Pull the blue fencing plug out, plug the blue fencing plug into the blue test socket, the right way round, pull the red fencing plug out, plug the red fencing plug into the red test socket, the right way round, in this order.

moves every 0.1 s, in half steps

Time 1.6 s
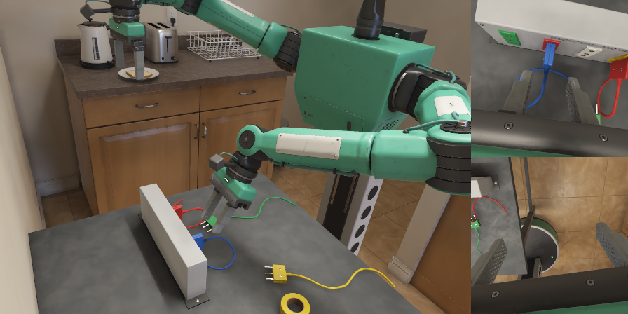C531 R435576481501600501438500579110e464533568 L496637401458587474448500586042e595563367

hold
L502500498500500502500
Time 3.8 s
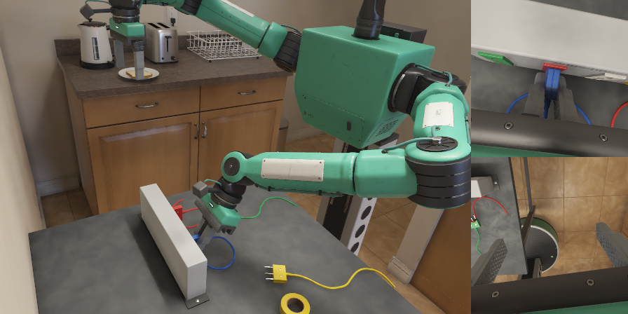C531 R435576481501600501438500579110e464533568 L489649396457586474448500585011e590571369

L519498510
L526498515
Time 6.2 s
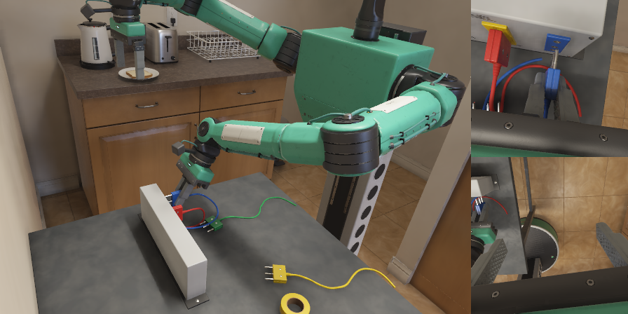C531 R435576481501600501438500579110e464534568 L472649436457586474448501585011e560573392

L504496499
L506496499
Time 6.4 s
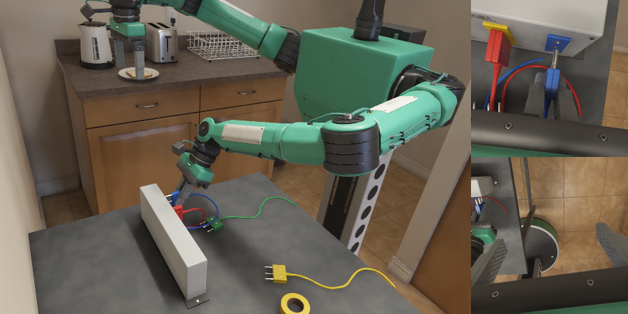C531 R435576481501600501438500579110e464534568 L472649436457586473448501585011e560573392

L504496499
hold
hold
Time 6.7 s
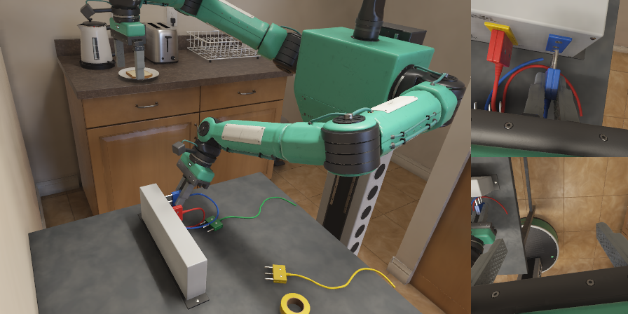C531 R435576481501600501438500579110e464534568 L472649436457586473448501585011e561573391

R502498500
hold
L498498498
L495498495
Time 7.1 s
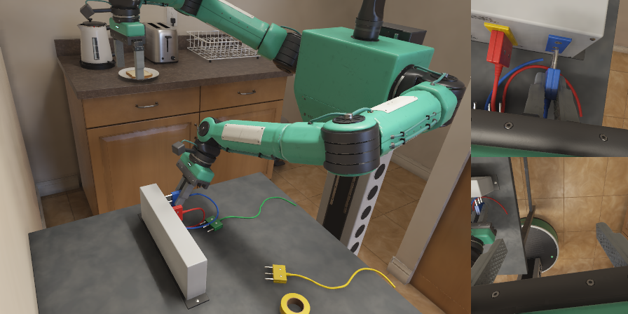C531 R435576481501600501438500579110e464534568 L471649436457586473448501585011e561573391

L495498495
L495498495
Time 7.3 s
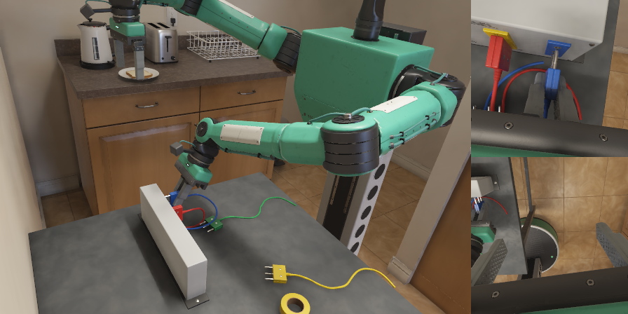C531 R435576481501600501438500579110e464534568 L471649435457587473448501585011e560573392

L493498493
L493498493
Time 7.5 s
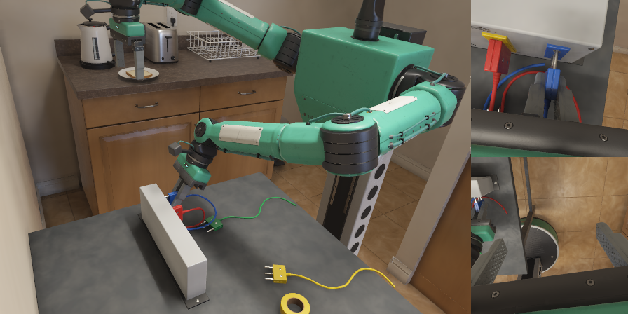C531 R435576481501600501438500579110e464534568 L470649435457587474448501585011e560573392

L493496493
L493496493500500502500
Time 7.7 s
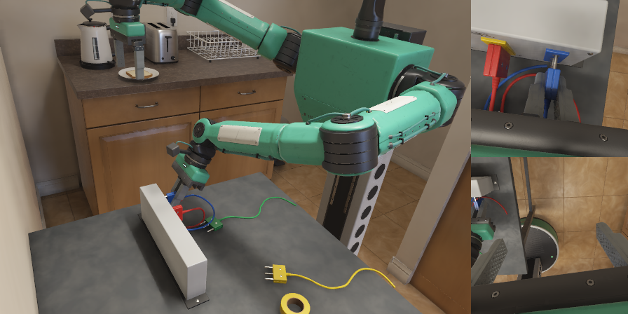C531 R435576481501600501438500579110e464534568 L469649434458587474448501586011e560573392

L489496491
L487496490
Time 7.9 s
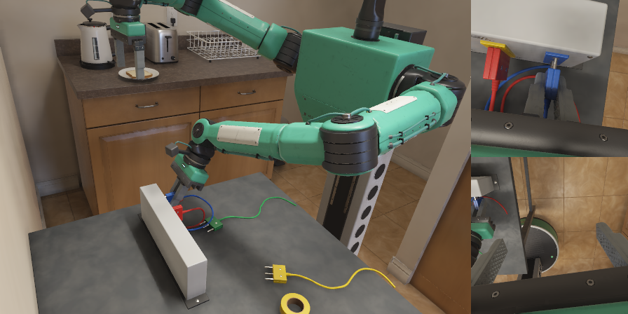C531 R435576481501600501438500579110e464534568 L468649434458587474448500586011e560573392

L487496490
L487496490498500504500
